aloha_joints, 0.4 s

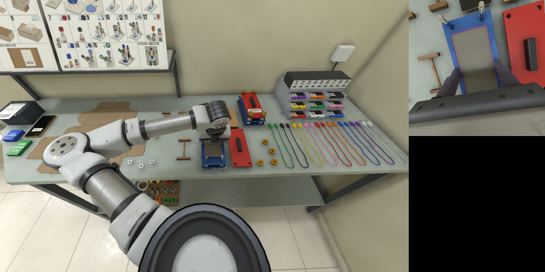R joints -62 90 88 136 106 87 104, 643 -34 62, 31 1 -95, 3 -100 0, 72. Torso joints 582. Base. Head 0 50. Camera 247 0 569, 64 0 -77, 0 -100 0
[-1.077, 1.567, 1.530, 2.370, 1.850, 1.526, 1.816, 0.65, 0.582, 0.000, 0.000, 0.000, 0.003, 0.873]

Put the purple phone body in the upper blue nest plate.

[-1.076, 1.567, 1.530, 2.370, 1.850, 1.526, 1.816, 0.79, 0.582, 0.000, 0.000, 0.000, 0.006, 0.872]
